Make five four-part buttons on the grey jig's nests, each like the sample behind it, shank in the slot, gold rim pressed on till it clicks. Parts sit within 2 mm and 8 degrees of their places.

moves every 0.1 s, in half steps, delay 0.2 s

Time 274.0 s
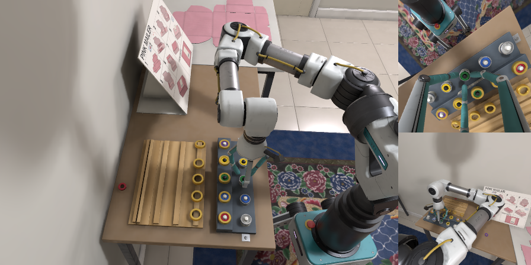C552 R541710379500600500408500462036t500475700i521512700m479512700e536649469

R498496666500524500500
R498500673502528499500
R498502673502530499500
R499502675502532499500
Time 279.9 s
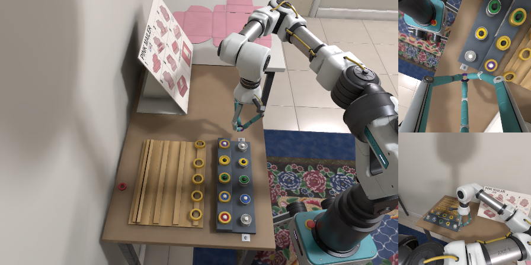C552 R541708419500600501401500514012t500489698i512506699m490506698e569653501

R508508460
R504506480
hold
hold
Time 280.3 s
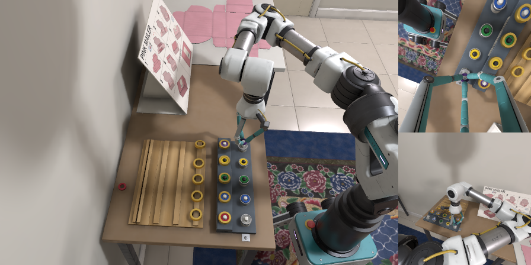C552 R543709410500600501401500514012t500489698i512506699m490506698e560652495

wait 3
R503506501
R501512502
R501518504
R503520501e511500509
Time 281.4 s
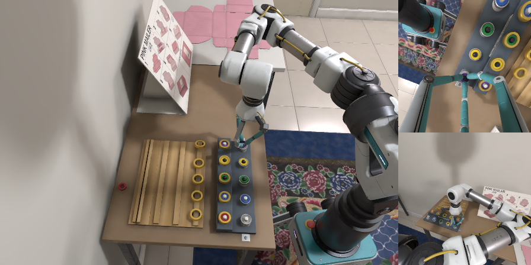C552 R543712411500600500401500514012t500489698i512506699m490506698e561653496

Rt500506498i490495496m509494496
Rt500498500i498499499m501499499
Rt500493501i503503501m495503501
R501500497t500492501i504504501m493504501
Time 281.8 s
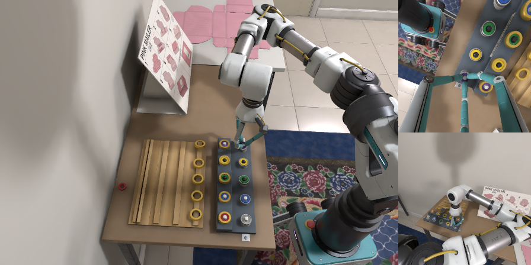C552 R542714411500600500401500514012t500489698i512506699m490506698e561653496

Rt500494501i505504501
Rt500498501i502501501m497502501
Ri501500500
R501496497t500497500i503502500m497502500
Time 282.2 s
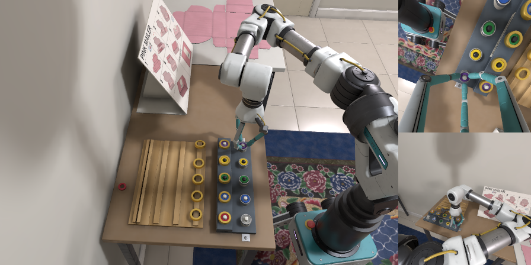C552 R542714411500600500401500514026t500481699i516510699m483510699e561653496

R496482499498502501500t500491500i508504500m493504500
R482468502496502501500t500490500i509505500m491505500
R444468509490506501500
R406476515484512501500
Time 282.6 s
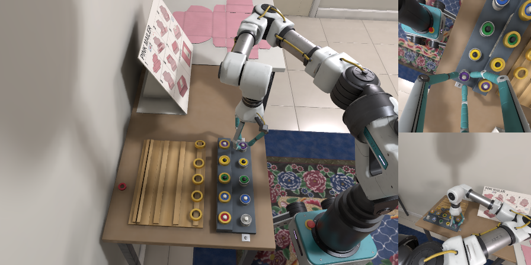C552 R541711411500600499401500514042t500472700i523514700m476514700e561653496

R371490522477516499500
R355498525473518500500
R361506525475518502500e511512507
R379514522480516502500e503508501
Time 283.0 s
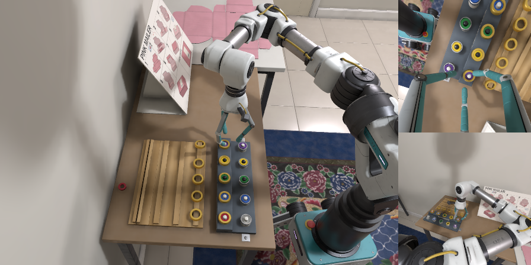C552 R524708413500599488402503521048t500470700i526515700m473515700e564654498

R414524515486510502500
R448528508490506503500
R476524503
R492514501
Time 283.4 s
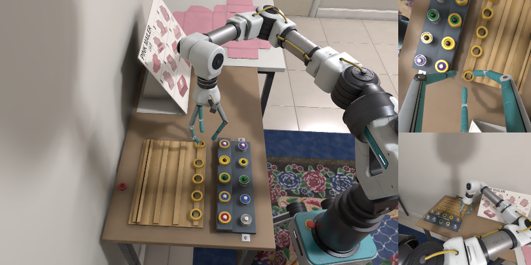C552 R507712415499598478404505527048t500470700i526515700m473515700e564656498

hold
hold
hold
hold
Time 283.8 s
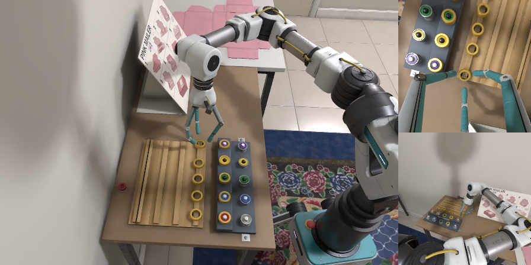C552 R506713415498597478404504528048t500470700i526515700m473515700e564656498

hold
R503512497499500498500t500501500i499500500m501499500
R503524495
R501534491
R499534492
R501528491
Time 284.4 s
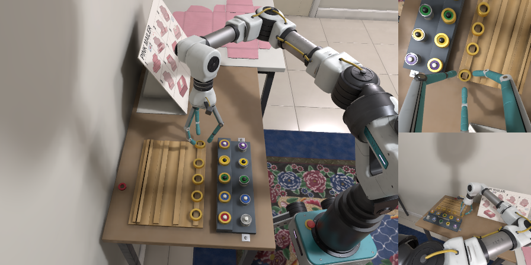C552 R506715415499597478404505528046t500471700i526515700m474515700e564657498

R502520493
R503512495
hold
hold
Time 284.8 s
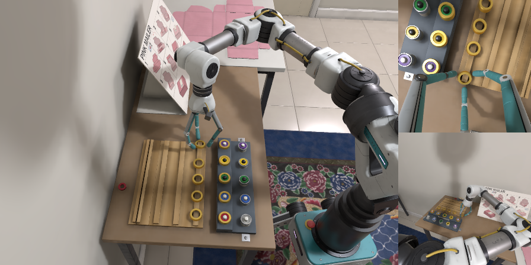C552 R506719414499597477404506528046t500471700i525515700m474515700e564658498

Rt500503500i498498500m503499500
Rt500509500i493495500m508496500
Rt500502499i498498499m503499499
Rt500506498i492495498m508495498
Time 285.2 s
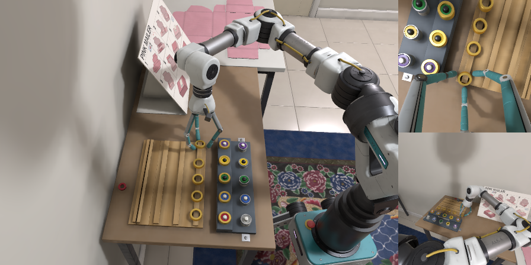C552 R506720414499597477404505528042t500473700i524514700m476514700e564659498

Rt500504499i496498499m504497499
Rt500509499i490495498m510494498
Rt500513497i485492495m516491495
Ri484491494m517490494
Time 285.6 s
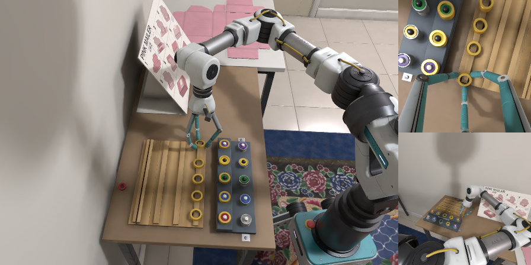C552 R506720414499597477404505528034t500477699i521512699m480512699e564659498

Ri484491495
Ri485491495
hold
hold
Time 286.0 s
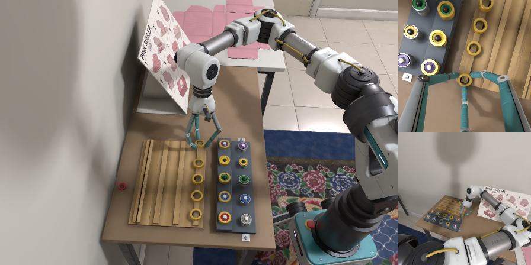C552 R506720414499597477404505528032t500478699i519511699m480512699e564659498

R502498499
R502490499
R506472498
R516454497504500501500
R549444491510500499500
R591446483518500498500
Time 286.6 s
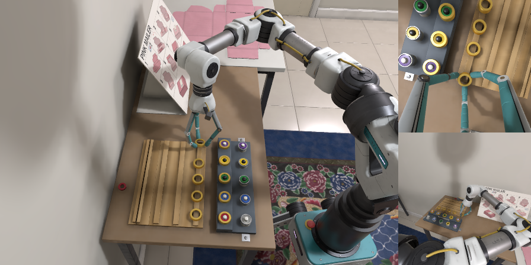C552 R507716414499597478404505528032t500478699i519511699m480512699e564658498

R627462476525500498500e501474502
R645478475527500500500e494474494
R643490475527500498500
R630498480522500497500
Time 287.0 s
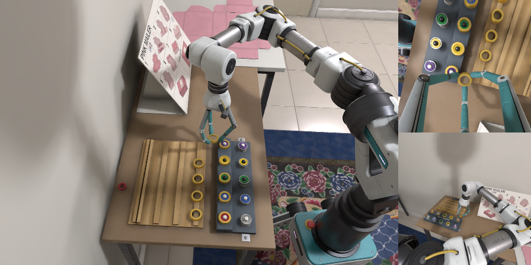C552 R523709412499599489404502528032t500478699i519511699m480512699e563654498

R600504485516500497500
R570508490510500497500
R540508494506500498500
hold
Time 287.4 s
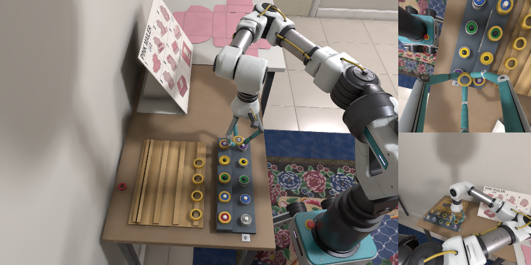C552 R540709410499600499404500529032t500478699i519511699m480512699e561652496

hold
hold
hold
hold
hold
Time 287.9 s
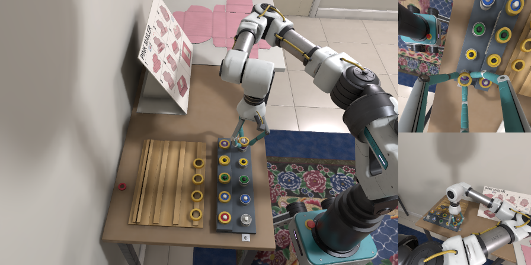C552 R543710410500600500404500529032t500478699i519511699m480512699e560652495

R502510499
R502516499
R502524499
R502526499
R503524497
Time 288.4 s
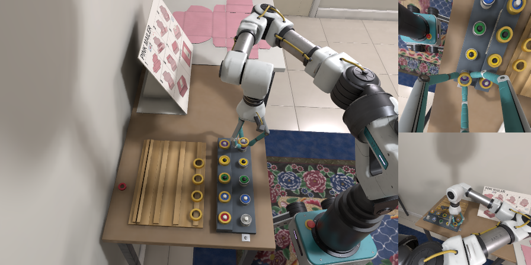C552 R543712410500600500404500529032t500478699i519511699m480512699e560653495

R501520497
R501514497
R503510497t500509498i489494497m513492496
R503506497t500503499i496498499m504497499
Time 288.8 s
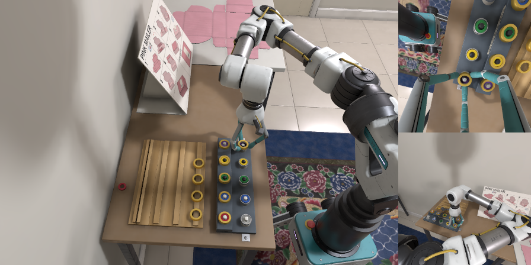C552 R543715410500600500404500529032t500478699i519511699m480512699e560654496

Rt500499500i501500500m499500500
Rt500499500i501500500m499501500
Rt500498500i501501500m499501500
Rt500498500i502501500m498501500
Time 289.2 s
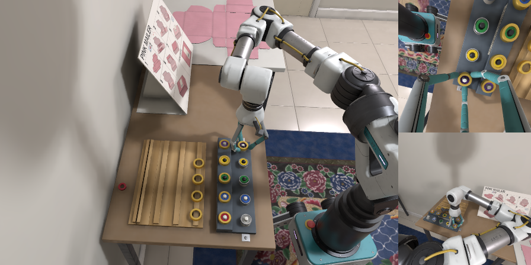C552 R543716410500600500404500529035t500477699i521512699m479513700e560654495

Rt500495500i504502500m496502500
hold
Rt500497500
Rt500498500i501501500
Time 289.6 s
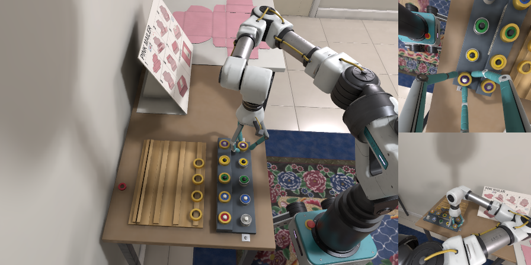C552 R543716410500600500404500529044t500472699i525514699m475515700e560654495

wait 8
R500502500
hold
hold
hold
Rt500502501i498499501m503498500
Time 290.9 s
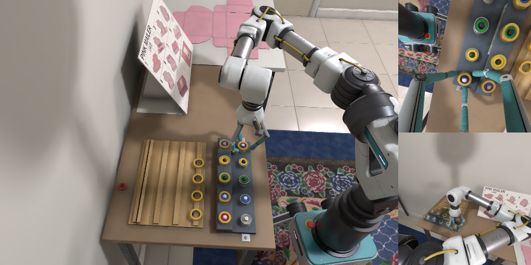C552 R543716410500600500404500528046t500470699i526515699m475515700e561654496

Rt500508501i494496501m507495500
Rt500503500i499499500m501499500
Rt500509498i488493497m511493497
Rt500520494i475486491m525486491
Rt500530489i463479484m537479483
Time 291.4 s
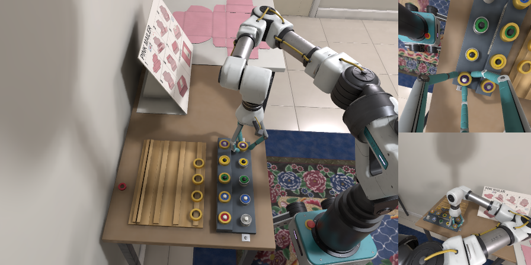C552 R543716410500600500404500529037t500475700i522513700m479512700e561654496

Rt500531488i463479483m538478482
Rt500529489
Rm537476482
Rm537475482
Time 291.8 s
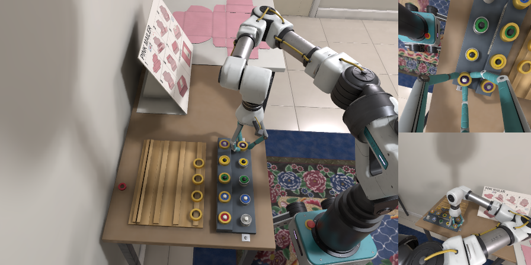C552 R543716410500600500404500529030t500479698i519511699m482513699e561654496

hold
hold
R502504499
R502508499
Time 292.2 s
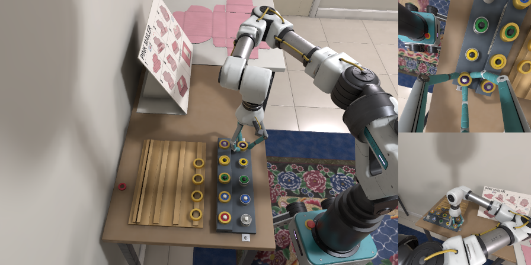C552 R543716410500600500404500529030t500479698i519511699m481512699e561654496

R502512499
R501514497
R501514497
R501514497
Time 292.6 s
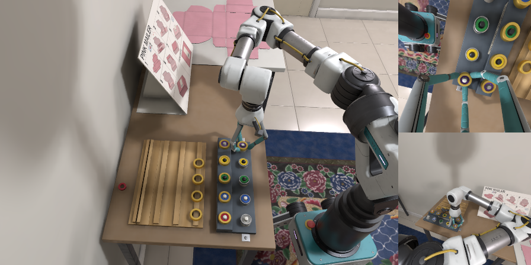C552 R542716410500600500404500529030t500479698i519511699m481512699e561655496

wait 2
R503506497m536475482
R503502497
R503500497
Rt500521493i472484488m528481488
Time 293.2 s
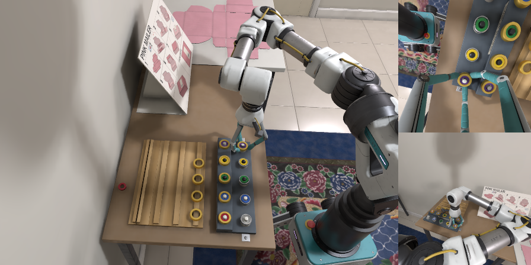C552 R542717410500600500404500529030t500479698i518511699m481512699e560655496

Rt500507498i490494497m510493497
R503502497t500499500i501500500m500501500
Rt500499500i501500500m499501500
Rt500499500i502500500m499501500
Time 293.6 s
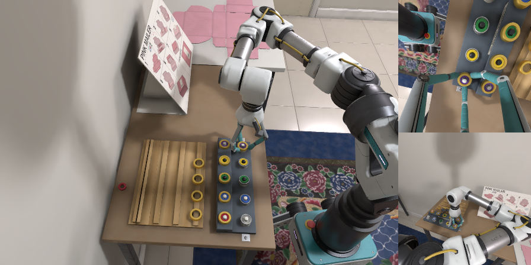C552 R543716410500600500404500529034t500477698i520512699m479513699e560655495

Rt500498500i502500500m499501500
Rt500495500i504502500m496502500
Rt500495501i504502500m496502500
Rm497501500
Ri502501500
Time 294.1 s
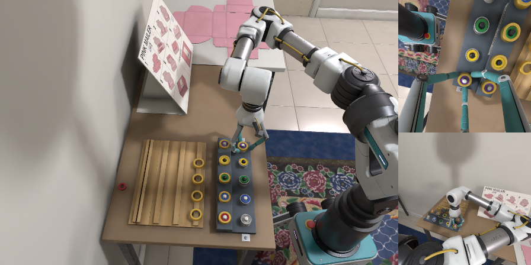C552 R543717409500600500404500529041t500473698i523514699m476515699e560655495

Rt500499500
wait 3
R501496497m499500500
R497478497e503486501
R484458490500496500500e494476495
R448452475500490500500
